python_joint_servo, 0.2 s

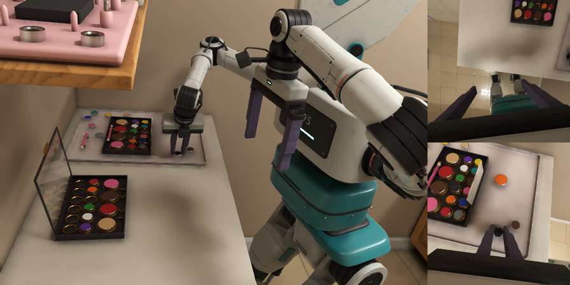R joints 103 71 -114 129 -102 100 159, 320 -389 26, -8 -38 -92, -98 20 0, 25. L joints 126 25 -79 109 -50 101 -89, 291 64 293, 0 0 -100, 0 -100 0, 128. Torso joints 303. Base. Camera 713 643 683, -40 -78 -49, -91 40 11
right.servo_j([1.806, 1.236, -1.998, 2.257, -1.781, 1.741, 2.783])
right.gripper.move(0.025)
left.servo_j([2.199, 0.442, -1.387, 1.907, -0.872, 1.769, -1.549])
left.gripper.move(0.128)
torso.move(0.303)
base.move(0.000, 0.000, 0.000)

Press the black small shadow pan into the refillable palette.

right.servo_j([1.832, 1.244, -1.974, 2.264, -1.748, 1.775, 2.773])
right.gripper.move(0.000)
